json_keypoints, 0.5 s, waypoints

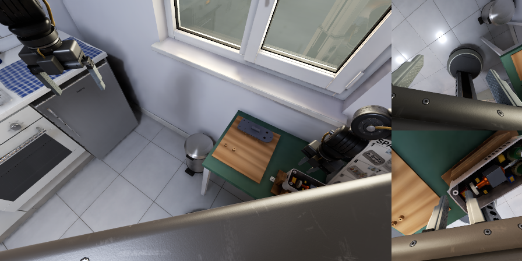R 274 -495 173, 0 0 -100, -93 -37 0, 29. L 531 252 481, 0 0 -100, 0 -100 0, 110. Base. Camera 119 -13 802, 54 -10 -84, -18 -98 0
{"right": {"points": [273.8, -495.4, 292.9, 296.8, -485.6, 172.9, 250.9, -504.0, 172.8]}, "left": {"points": [530.9, 252.3, 601.4, 530.9, 187.3, 481.4, 530.9, 317.3, 481.4]}, "base": [0.0, 0.0, 0.000]}

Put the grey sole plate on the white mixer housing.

{"right": {"points": [390.3, -446.1, 292.5, 414.8, -451.1, 172.5, 366.4, -440.6, 172.4]}, "left": {"points": [531.2, 252.6, 601.2, 531.1, 187.5, 481.2, 531.2, 317.5, 481.1]}, "base": [0.0, -0.1, 0.001]}
